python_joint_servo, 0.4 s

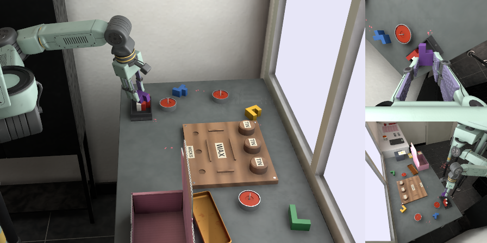R joints -91 90 76 127 94 95 24, 608 205 862, 21 11 -97, -84 -50 -23, 31. Torso joints 601. Base. Camera 237 -954 1672, 33 72 -61, 91 -42 0
arm.servo_j([-1.590, 1.572, 1.331, 2.214, 1.635, 1.656, 0.424])
arm.gripper.move(0.031)
torso.move(0.601)
base.move(0.000, 0.000, 0.000)

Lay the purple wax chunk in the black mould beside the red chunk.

arm.servo_j([-1.574, 1.569, 1.348, 2.074, 1.590, 1.698, 0.235])
arm.gripper.move(0.023)
torso.move(0.603)
